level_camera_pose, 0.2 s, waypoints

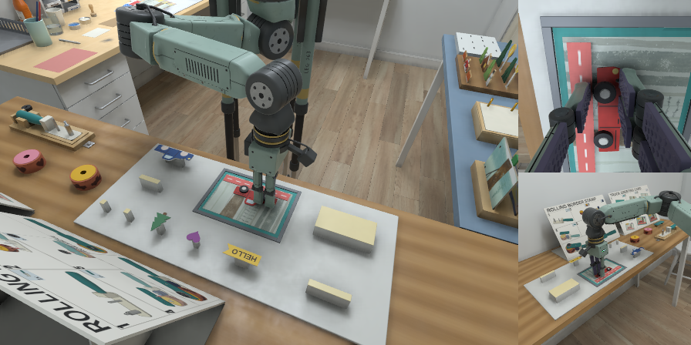R 26 471 428, -1 100 0, -39 0 -92, 26. Base. Camera 496, 1 69 72, 100 -2 0
R506618357499600500461500408026 B500500500

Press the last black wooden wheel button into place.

hold
